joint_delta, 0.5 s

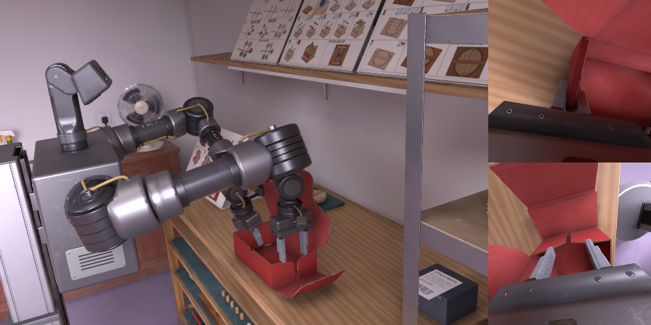R joints 104 13 -115 92 -68 12 73, 546 -117 87, 1 0 -100, -100 -9 -1, 58. L joints 100 10 -121 106 -62 -17 10, 534 106 32, 33 2 -94, 9 -100 1, 12. Torso joints 687. Base. Camera 39 -1128 720, 34 89 -30, 92 -38 -9

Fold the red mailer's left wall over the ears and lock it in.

R485497492490508494493502 L491497485486515497489496 T502 B500500500
